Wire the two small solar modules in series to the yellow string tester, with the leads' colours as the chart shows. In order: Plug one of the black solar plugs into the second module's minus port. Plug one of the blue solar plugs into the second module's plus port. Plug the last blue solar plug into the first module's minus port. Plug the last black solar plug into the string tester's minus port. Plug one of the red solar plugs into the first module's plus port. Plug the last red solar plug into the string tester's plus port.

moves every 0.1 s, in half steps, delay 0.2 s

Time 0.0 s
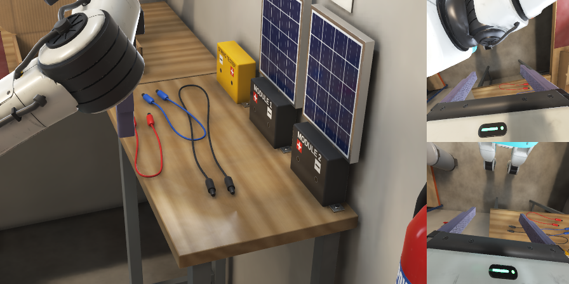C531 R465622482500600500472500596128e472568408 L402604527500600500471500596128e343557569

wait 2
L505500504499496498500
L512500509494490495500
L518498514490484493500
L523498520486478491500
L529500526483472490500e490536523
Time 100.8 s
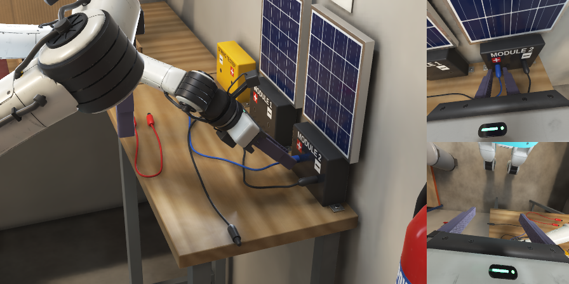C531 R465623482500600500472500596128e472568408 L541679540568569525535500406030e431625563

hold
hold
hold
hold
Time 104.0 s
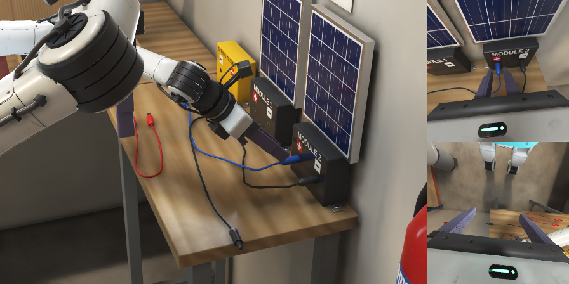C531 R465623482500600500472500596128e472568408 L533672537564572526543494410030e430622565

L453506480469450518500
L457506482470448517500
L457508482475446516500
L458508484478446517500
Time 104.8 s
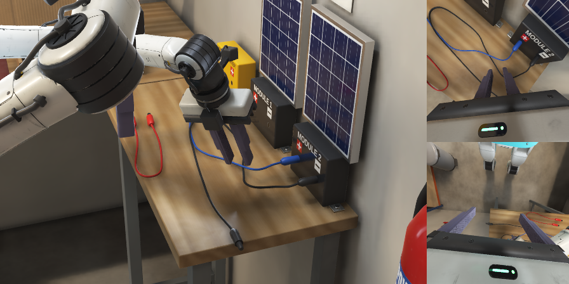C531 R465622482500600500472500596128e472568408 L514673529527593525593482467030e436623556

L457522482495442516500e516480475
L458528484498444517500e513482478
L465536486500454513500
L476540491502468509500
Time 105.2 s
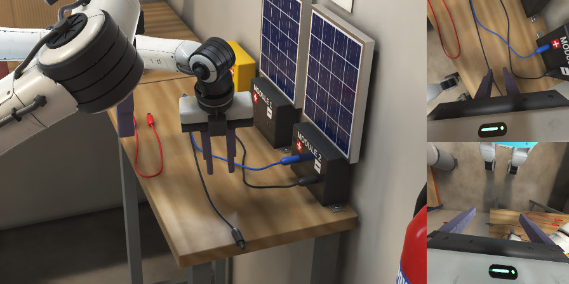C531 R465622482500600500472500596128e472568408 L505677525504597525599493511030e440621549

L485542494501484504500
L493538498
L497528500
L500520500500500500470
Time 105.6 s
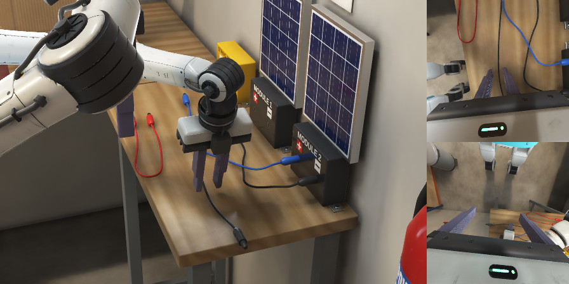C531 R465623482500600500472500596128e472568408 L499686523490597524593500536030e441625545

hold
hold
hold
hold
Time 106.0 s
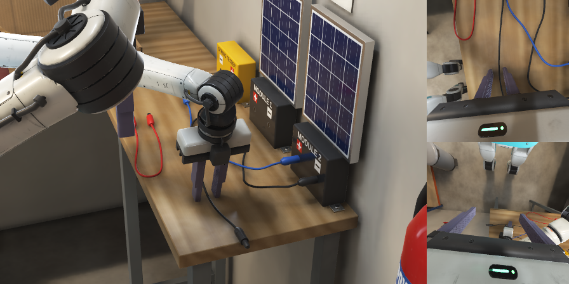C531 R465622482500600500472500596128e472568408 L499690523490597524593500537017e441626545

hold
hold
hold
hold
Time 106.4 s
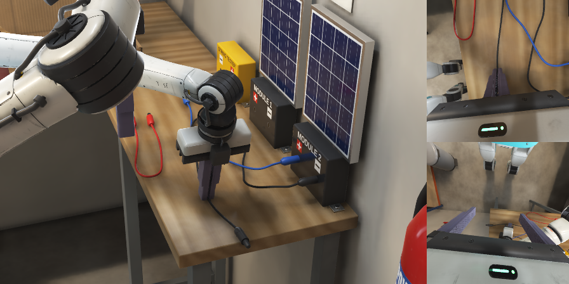C531 R465623482500600500472500596128e472568408 L499690523490597524593500536003e441626545

L501500502
L497490510
L493480520500502500500
L487484540
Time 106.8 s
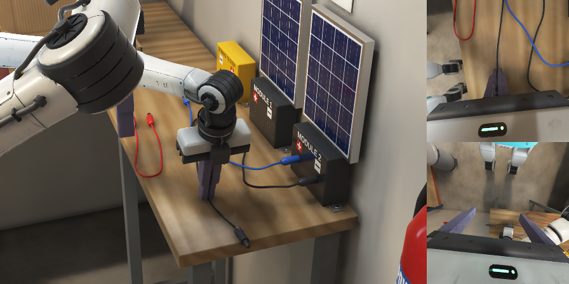C531 R465623482500600500472500596128e472568408 L499690523490597524593500536003e441626545

L481494554
L477498562
L477498562
L477498562
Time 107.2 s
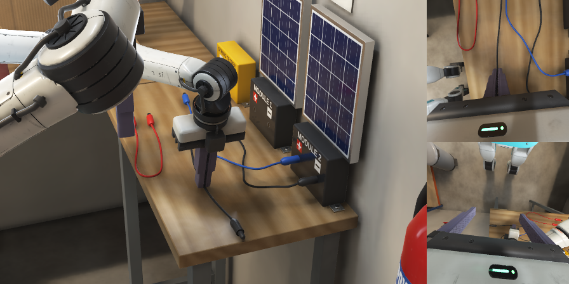C531 R465623482500600500472500596128e472568408 L496687533491597524593500536003e436625555

L478500561
L481502554
L485506544
L489512528
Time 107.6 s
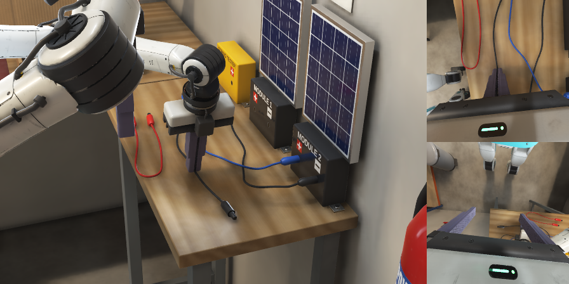C531 R465623482500600500472500596128e472568408 L491686545491597524593500536003e431625563

L494514515
L498510507
L500506500500500500527
hold
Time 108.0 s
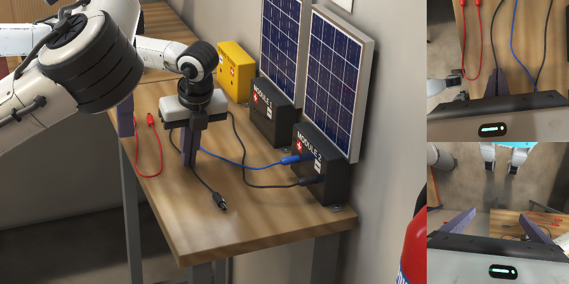C531 R465623482500600500472500596128e472568408 L489688551491597524593500536003e427626567

hold
hold
hold
hold
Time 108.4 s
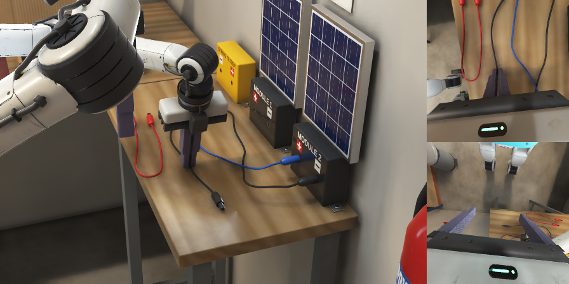C531 R465623482500600500472500596128e472568408 L489689551491597524593500536014e427626567

hold
hold
hold
hold
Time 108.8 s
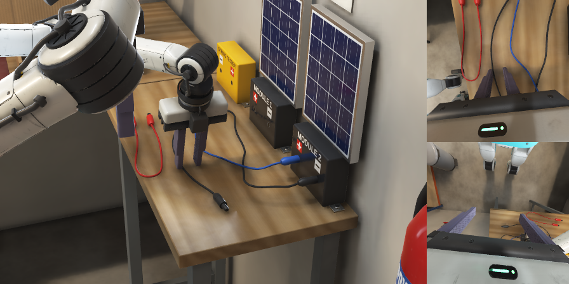C531 R465623482500600500472500596128e472568408 L489689551491597524593500536030e427626567

hold
hold
hold
hold
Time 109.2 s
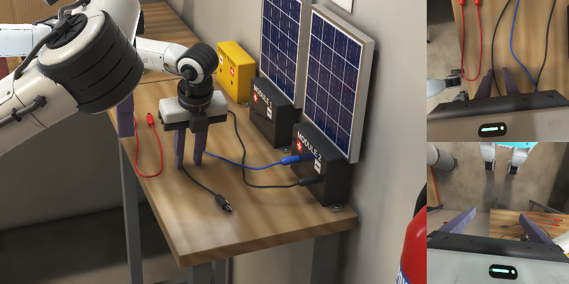C531 R465623482500600500472500596128e472568408 L489689551491597524593500536030e427626567

hold
hold
hold
hold
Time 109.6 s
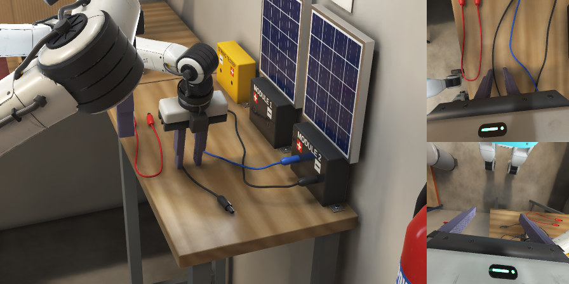C531 R465623482500600500472500596128e472568408 L489689551491597524593500536030e427626567

hold
L502478499
L503452500e505470504
L504434522504502499500e501442514
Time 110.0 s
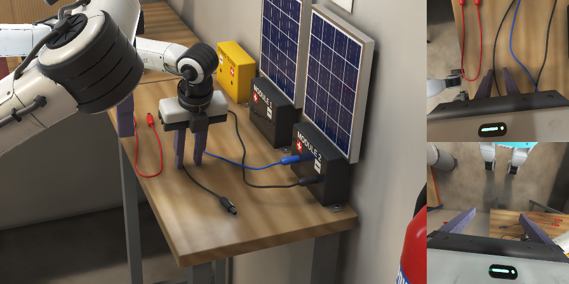C531 R465623482500600500472500596128e472568408 L489689551491597524593500536030e427626567

L503434550508504501500e496436518
L502452576510506503500e492452519
L503476593512506503500
L501492602514508502500
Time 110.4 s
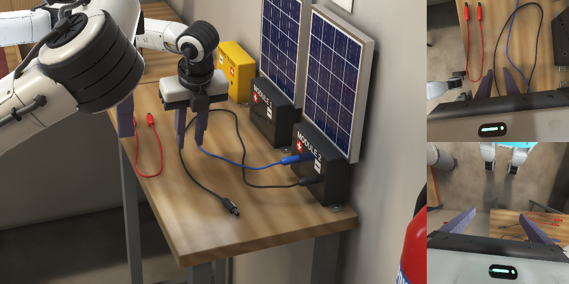C531 R465622482500600500472500596128e472567408 L489675558491596528594499533030e427614571

L501494602515508504500
L500496603515508504500
L501498602515508504500
L501496602517508502500
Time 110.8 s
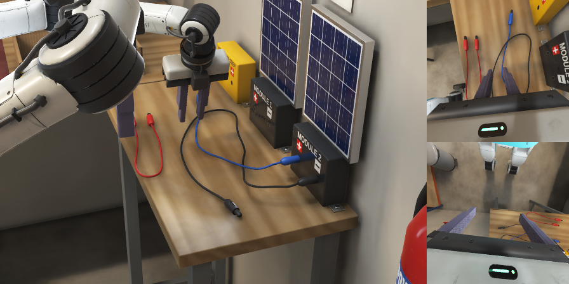C531 R465622482500600500472500596128e472568408 L489673580490592538596499528030e423611574

L503496600517510502500
L501498602515508504500
L501504597514506505500
L501518582512506503500
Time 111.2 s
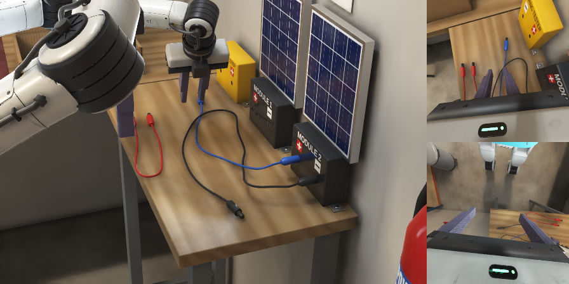C531 R465622482500600500472500596128e472568408 L489673599490587548597498522030e421611576

L501530562510506503500
L501532534
L500530513504502499500
L500520503
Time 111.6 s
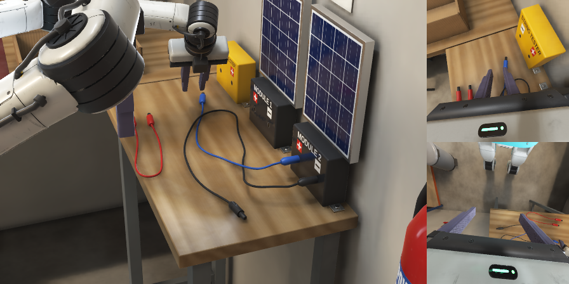C531 R465623482500600500472500596128e472568408 L489676617490583555598500518030e422613575

L500510500
L502504499
hold
hold
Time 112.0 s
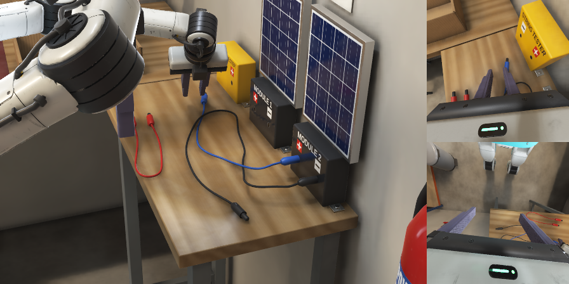C531 R465622482500600500472500596128e472568408 L489680619490582557599500517030e422615575

hold
hold
hold
hold
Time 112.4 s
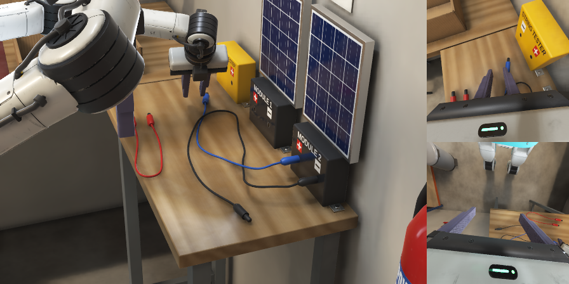C531 R465623482500600500472500596128e472568408 L489681619490582557599500517030e422615575

hold
hold
hold
L529496516498512501500
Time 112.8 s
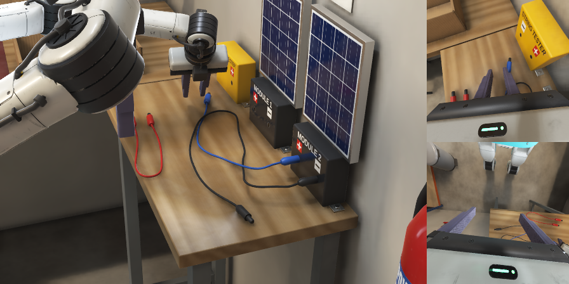C531 R465623482500600500472500596128e472568408 L489681619490582557599500517030e422615575

L556496528498526501500
L560512527500532500500
L547532522500530500500
L527542512500520500500
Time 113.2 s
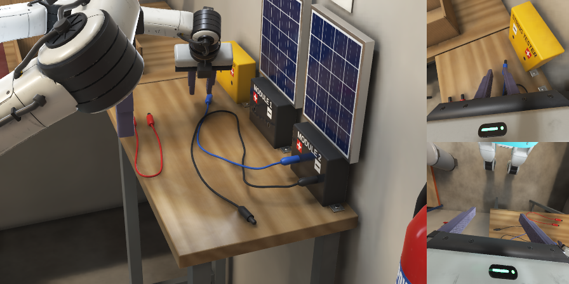C531 R466623482500600500472500596128e472568408 L497680623496582557600501505030e426615570

L511538504502510499500
L503524500
hold
hold
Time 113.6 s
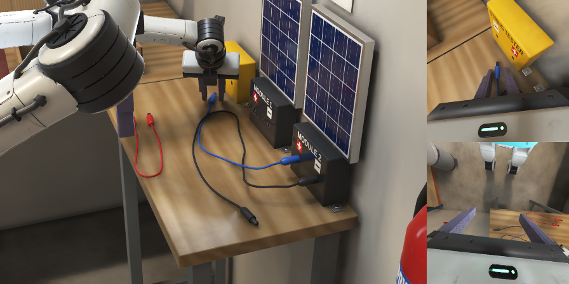C531 R465622482500600500472500596128e472568408 L501688625503582557600501493030e428619568

L500500500499500498470
hold
L498500501500500500500
L500500500
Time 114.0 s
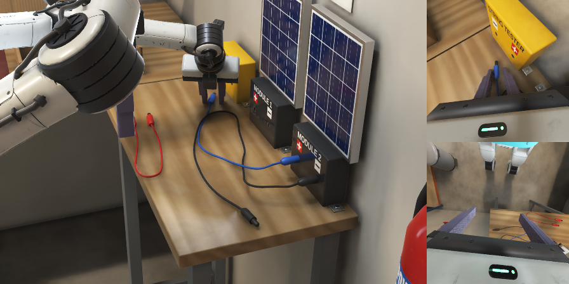C531 R465622482500600500472500596128e472568408 L502689625504582557600500493030e427619569

hold
hold
hold
hold
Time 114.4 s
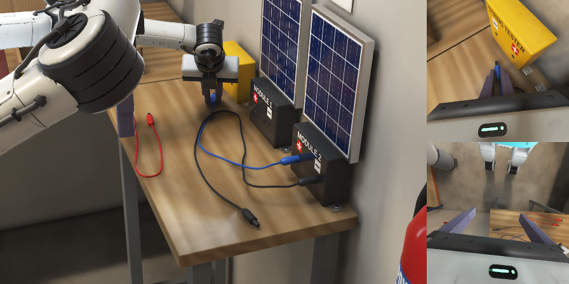C531 R465623482500600500472500596128e472568408 L502689625504582557600500493016e427619569

hold
hold
L500474500
L498446497498504501500
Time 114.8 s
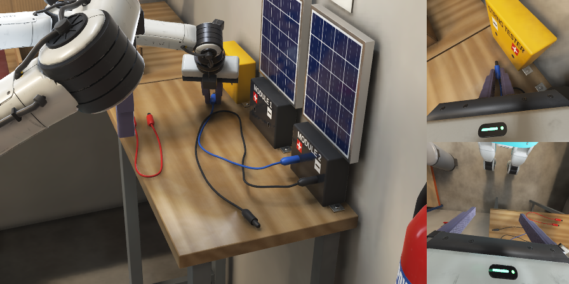C531 R465623482500600500472500596128e472568408 L502689625504582557600500493016e427619569

L490420487494518502500
L480410473491530504500
L466422451491538504500
L459442428491542504500
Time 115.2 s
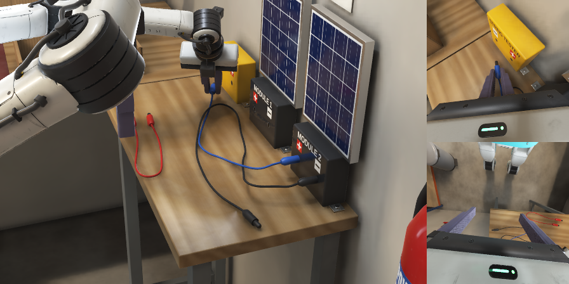C531 R466623482500600500472500596128e472568408 L501679624507583555599501487016e423614574

L468468411491546504500
L491486399491550504500
L515504394494554502500e477496512
L531516394496556498500e491500504
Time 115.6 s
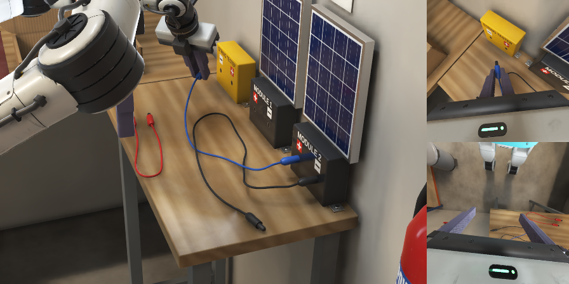C531 R465622482500600500472500596128e472568408 L494665610521586546590501457016e405608586

L541524399499554496500
L550530397501552494500
L560538400501550492500
L565544411501546492500
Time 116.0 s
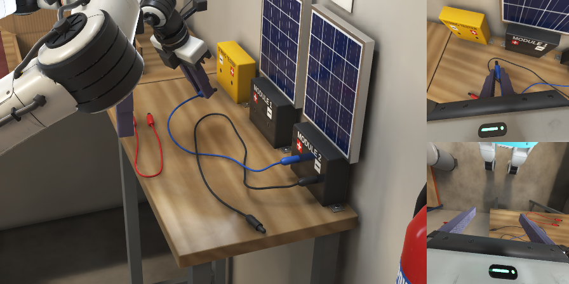C531 R465622482500600500472500596128e472568408 L499668589536587534567501426016e402608588

L566542448504534492500
L570530473501526492500
L556520498502514496500
L542512503
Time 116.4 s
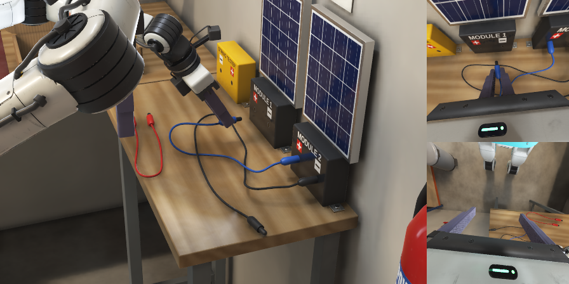C531 R465622482500600500472500596128e472568408 L514677572551584521538500408016e411614583

L525506504
L512502506
hold
hold
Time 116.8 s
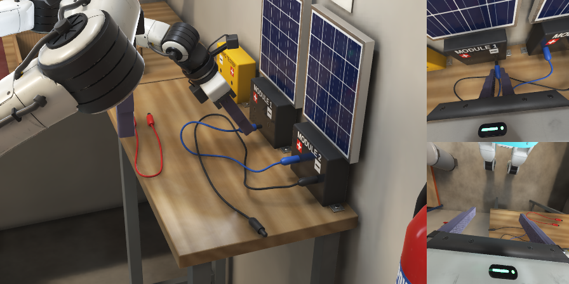C531 R466623482500600500472500596128e472568408 L521679572552583519534500406016e414615581

hold
hold
hold
hold
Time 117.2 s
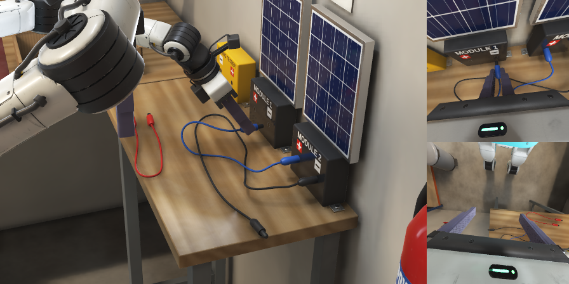C531 R465623482500600500472500596128e472568408 L522679573552583519534500406016e415615580

hold
hold
hold
hold
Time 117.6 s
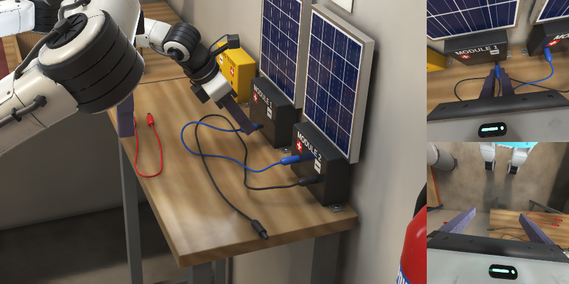C531 R465623482500600500472500596128e472568408 L522679573552583519534500406016e415615580

hold
hold
hold
hold
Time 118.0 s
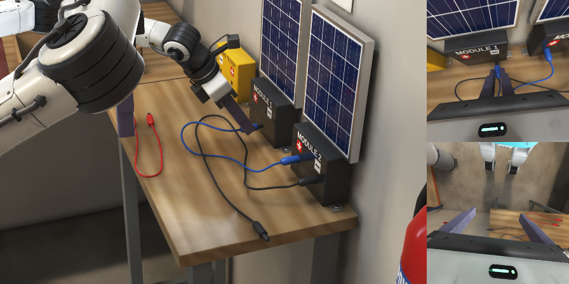C531 R465623482500600500472500596128e472568408 L522679573552583519534500406016e415615580

hold
hold
hold
L507502502500498497500
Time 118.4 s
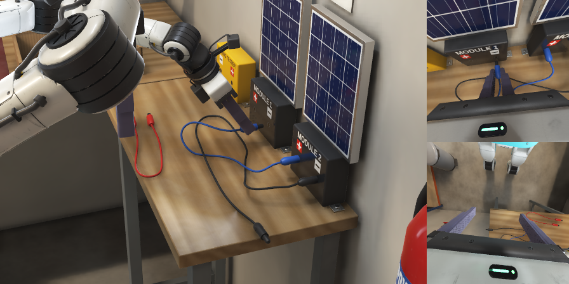C531 R465623482500600500472500596128e472568408 L522679573552583519534500406016e415615580

L515502504
L516500505
L516498505
L516498505
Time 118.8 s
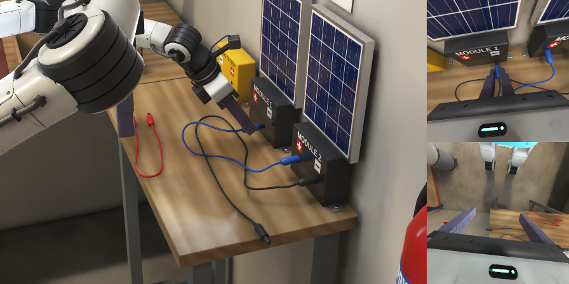C531 R465622482500600500472500596128e472568408 L523680573553582520535500406016e416615580

L516500505
L515500506
L519500508500500497500
L522500509
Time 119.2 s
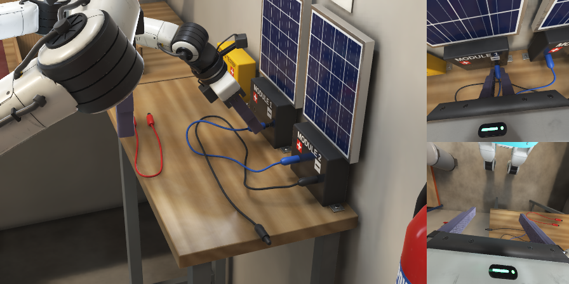C531 R465622482500600500472500596128e472568408 L526679574553583520535500406016e418616578

L523500510
L528500511
L531502512
hold
